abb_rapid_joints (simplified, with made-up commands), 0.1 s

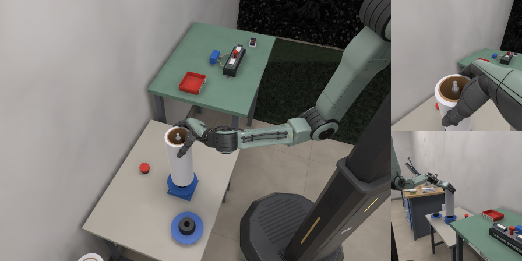R joints -80 4 95 -51 -73 114, 332 513 370, 28 56 -78, 94 -31 11, 105, tips 18 -8 148, 27 124 150, 4 107 151, -16 112 145. Torso joints 816. Base. Camera -367 730 1300, 59 -25 -77, -40 -91 -2
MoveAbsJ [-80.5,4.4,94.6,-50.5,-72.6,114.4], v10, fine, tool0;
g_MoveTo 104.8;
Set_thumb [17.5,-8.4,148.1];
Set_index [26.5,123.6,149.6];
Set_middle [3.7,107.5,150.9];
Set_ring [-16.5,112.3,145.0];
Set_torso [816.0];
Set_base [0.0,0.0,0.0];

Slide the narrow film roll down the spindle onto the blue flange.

MoveAbsJ [-80.5,4.2,92.9,-50.9,-71.5,115.9], v80, fine, tool0;
g_MoveTo 89.8;
Set_thumb [22.3,23.3,152.2];
Set_index [26.0,106.6,153.8];
Set_middle [5.0,95.0,149.9];
Set_ring [-16.5,112.5,145.0];
Set_base [-0.2,0.0,0.0];
